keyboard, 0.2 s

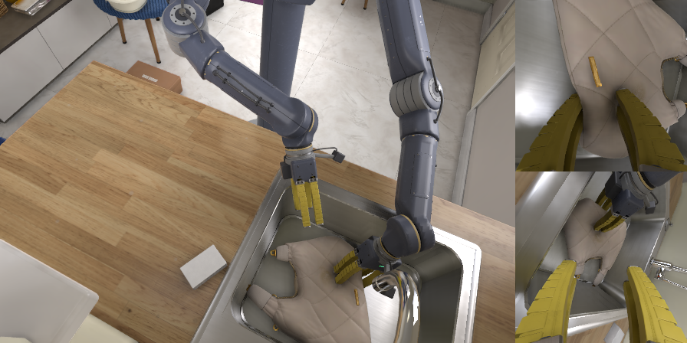R 150 727 296, 20 72 -67, 5 -69 -72, 79. L 279 884 177, -36 90 -23, -93 -35 8, 49. Camera 1656, 3 87 50, 100 -3 0

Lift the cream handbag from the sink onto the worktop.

R> x1 L> r5 x8
